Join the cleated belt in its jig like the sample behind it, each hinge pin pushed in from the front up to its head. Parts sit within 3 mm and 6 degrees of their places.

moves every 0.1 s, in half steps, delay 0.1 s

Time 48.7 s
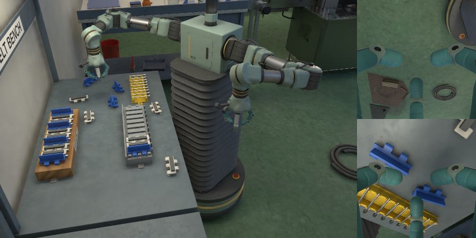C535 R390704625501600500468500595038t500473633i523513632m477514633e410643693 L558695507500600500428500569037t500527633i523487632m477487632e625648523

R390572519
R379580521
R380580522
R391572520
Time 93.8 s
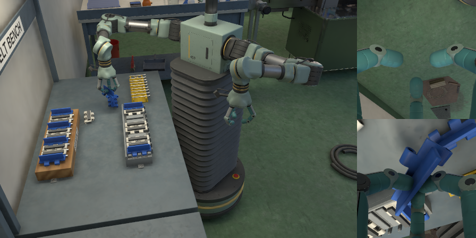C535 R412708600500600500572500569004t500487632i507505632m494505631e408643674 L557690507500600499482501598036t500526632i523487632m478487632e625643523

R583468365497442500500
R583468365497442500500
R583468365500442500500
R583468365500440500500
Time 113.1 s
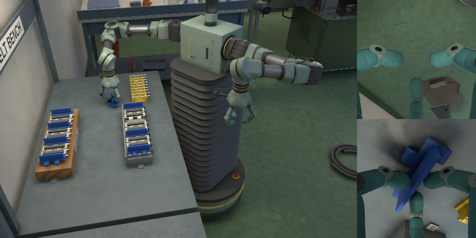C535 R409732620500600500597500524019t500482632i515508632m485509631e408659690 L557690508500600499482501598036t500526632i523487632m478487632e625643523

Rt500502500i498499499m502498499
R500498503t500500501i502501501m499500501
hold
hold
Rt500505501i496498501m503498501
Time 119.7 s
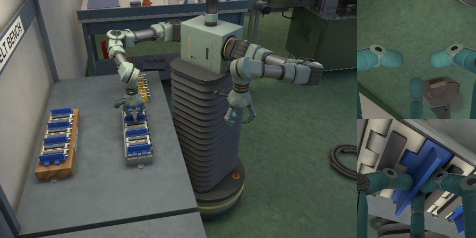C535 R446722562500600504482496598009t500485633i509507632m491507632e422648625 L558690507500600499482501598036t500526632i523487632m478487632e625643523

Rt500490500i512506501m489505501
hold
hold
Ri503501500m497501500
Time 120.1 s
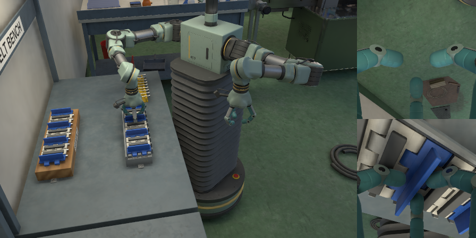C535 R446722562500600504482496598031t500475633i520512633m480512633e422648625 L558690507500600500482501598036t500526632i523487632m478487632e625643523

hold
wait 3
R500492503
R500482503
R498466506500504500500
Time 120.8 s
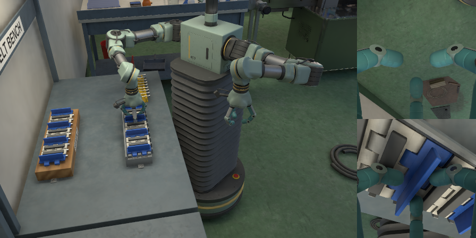C535 R446722562500600504482496598034t500475633i522513633m479512632e422648625 L558690507500600499482501598036t500526632i523487632m478487632e625643523

R496452509500508500500
R485444521499522502500
R471446540499546502500
R454456560498570503500
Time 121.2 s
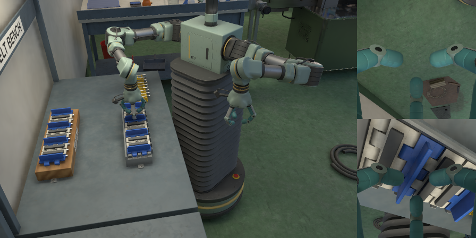C535 R445716563500600504487496599034t500475633i522513633m479512632e422644627 L558690507500600500482500598036t500526632i523487632m478487632e625643523

R442468574498588503500
R436476582498596503500
R434482583499600502500
R436482585499602502500
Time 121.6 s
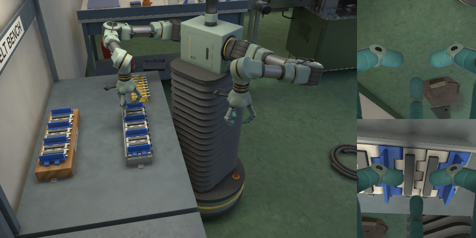C535 R435709575500600503538498592034t500475633i522513633m479512632e414642643 L558690508500600499482501598036t500526632i523487632m478487632e625643523

R437484583499602502500
R437482583499602502500
R434484583499600502500
R434484583500600503500
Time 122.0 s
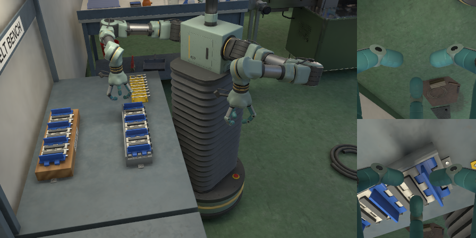C535 R425707587500600502579499561034t500475633i522513633m479512632e410643655 L558690507500600500482500598036t500526632i523487632m478487632e625643523

R434484583500600503500
R436484585499600502500
R436484585499600502500
R436484585499602502500
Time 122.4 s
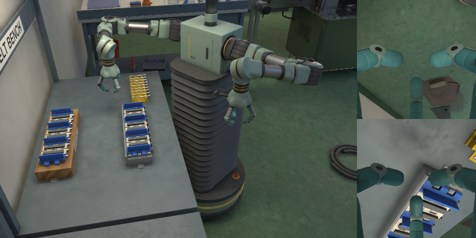C535 R413704602500600501600500500034t500475633i522513633m479512632e408645674 L558690507500600500482500598036t500526632i523487632m478487632e625643523

R436484582499602502500
R437484580499598502500
R442484574497592500500
R451486564500578500500
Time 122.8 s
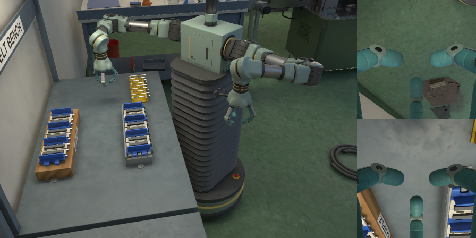C535 R402702616500600500583500445034t500475633i522513633m479512632e408646687 L558690508500600499482501598036t500526632i523487632m478487632e625643523

R464490550500558500500
R476492532500538500500
hold
hold
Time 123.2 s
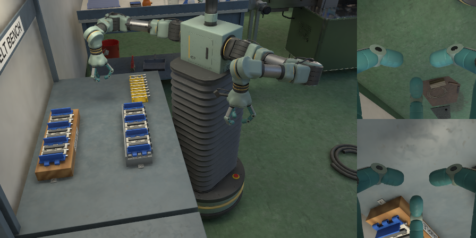C535 R396701623500600500562500422034t500475633i522513633m479512632e409647692 L557690508500600499482501598036t500526632i523487632m478487632e625643523

hold
hold
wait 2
R504498501
hold
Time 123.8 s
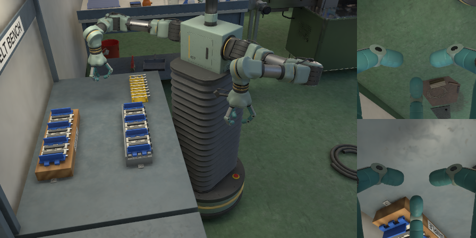C535 R395700624500600500559500420034t500475633i522513633m479512632e409647693 L557690508500600499482501598036t500526632i523487632m478487632e625643523

hold
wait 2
Rt500494506i506503506m494504506
Rt500480512i521512514m479512514
Rt500460515i534519515m466520515
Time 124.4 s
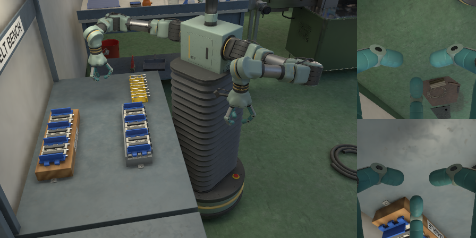C535 R395701623500600500560500420037t500473634i523513634m477513634e409647693 L557690508500600499482501598036t500526632i523487632m478487632e625643523

Rt500453508i538522508m461522508
Rt500465501i527515501
Rt500481498i518510498m482510498
Rt500493498i509505498
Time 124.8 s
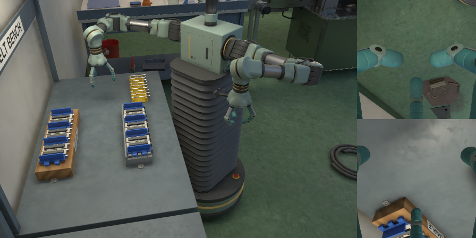C535 R395701623500600500560500420130t500425648i562536648m438536648e409647693 L557690508500600499482501598036t500526632i523487632m478487632e625643523

hold
Rt500499498i502501498m498501498
Rt500506502i494497502m506497502
Rt500509503
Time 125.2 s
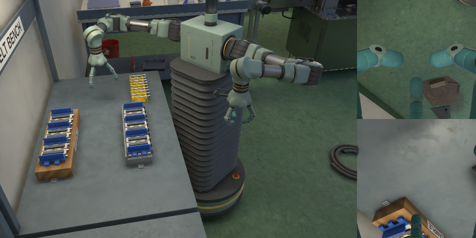C535 R395701623500600500560500420142t500418646i571541646m429541647e409647693 L557690508500600499482501598036t500526632i523487632m478487632e625643523

Rt500509503i494497502m506497502
Rt500509503i494496502m506496502
Rt500509503i494496502m506496502
Rt500509502i494496502m506496502
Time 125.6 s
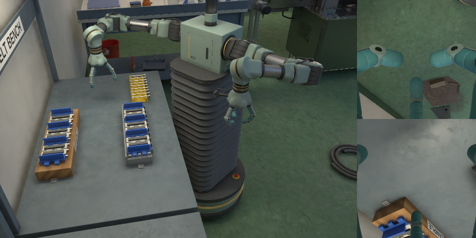C535 R395701623500600500560500420131t500428650i564537649m436537649e409647693 L557690508500600499482501598036t500526632i523487632m478487632e625643523

Rt500509502i494496502m507497502
Rt500509502i493497502m507497502
Rt500509501i493497501m507497501
Rt500509501i493497501m506496501
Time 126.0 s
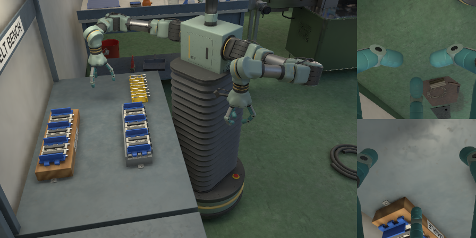C535 R395701623500600500560500420110t500441653i556532651m444533651e409647693 L557690508500600499482501598036t500526632i523487632m478487632e625643523

Rt500509501i494496501m506496501
Rt500509501i494496501m506496501
Rt500509500i494496500m506496500
Rt500507500i494496501m506496501
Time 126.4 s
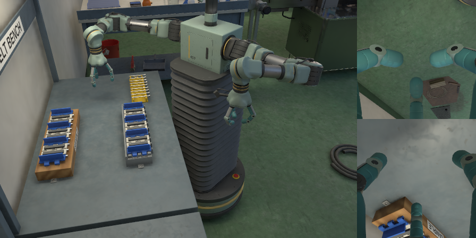C535 R395701623500600500560500420091t500452654i549528652m451528652e409647693 L557690508500600499482501598036t500526632i523487632m478487632e625643523

Rt500506499i494496500m506496500 B500502498
Rt500505499i494496500m507496500 B499509493
Rt500504499i493496500m507497500 B497519486
Rt500505499i493497500m507497500 B495530478
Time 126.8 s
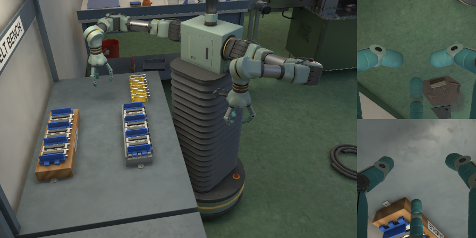C535 R396701625500600500559500419074t500460653i541524652m459523652e413647693 L557689507501600499483501599036t500526632i523487632m478487632e626643520

Rt500505499i493497500m506496500 B494539471
Rt500504499i494496500m506496500 B494548465
Rt500503498i494496499m506496499 B493555460
Rt500503498i494496499m506496499 B493560456
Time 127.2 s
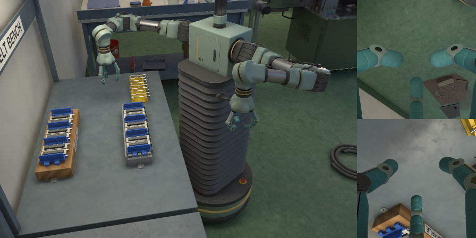C535 R410700627500600500551500414060t500465652i534520653m466520653e434647694 L559689495500600499492501600036t500526632i523487632m478487632e629643501

Rt500504498i494496499m506496499 B493563453
Rt500505498i494497499m506497499 B493566451
Rt500505498i494497499m506497499 B492567451
Rt500504498i495497499m505497499 B492566452
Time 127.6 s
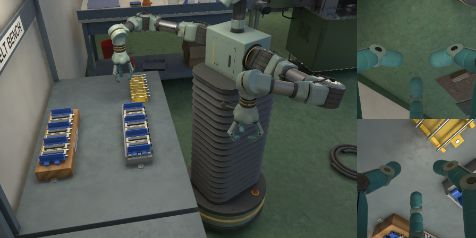C535 R427701629500600500540500408047t500470649i528516651m472516651e456647693 L559690480500600499504501600036t500526632i523487632m478487632e629643480

Rt500504498i495497499m505497499 B492563454
Ri496497499m504498499 B493558456
Ri496498499m504498499 B494552461
Ri496498500m504498500 B495545466
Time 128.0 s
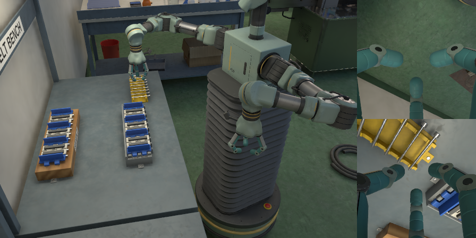C535 R448700627500600500527500404035t500475647i522513650m478513650e484647688 L558690462500600500518500598036t500526632i523487632m478487632e626643453

Ri496498500m504498500 B495537473
Ri496498500m504498500 B496527479
R501498506i495497499m505497499 B497517487
Ri495497499m505497499 B499507495
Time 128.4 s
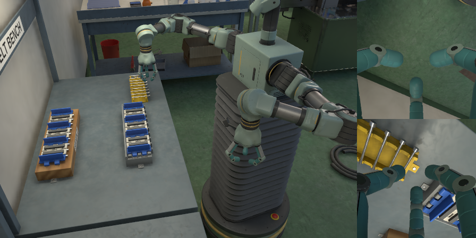C535 R460700626500600500519500402027t500475647i517510650m483510650e503647683 L555690451500600500527500596036t500526632i523487632m478487632e622643435

Ri495497498m505497498
Ri495497498m505497498
Ri495497498m505497498
Ri496498499
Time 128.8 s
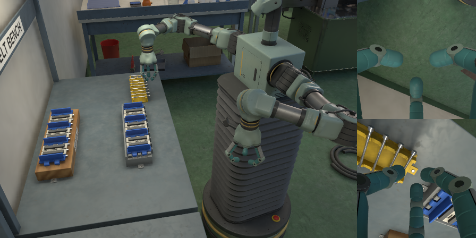C535 R460701626500600500518500402019t500475647i512507648m488507648e503647682 L555689451500600499527501596036t500526632i523487632m478487632e622643435

Ri496498499m504498499
hold
hold
hold
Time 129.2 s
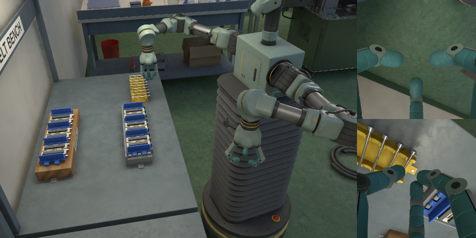C535 R460700626500600500518500402013t500475647i508505647m492505647e503647682 L555690450500600499527501596036t500526632i523487632m478487632e623643435

hold
R494512501
R487528498
R473552493
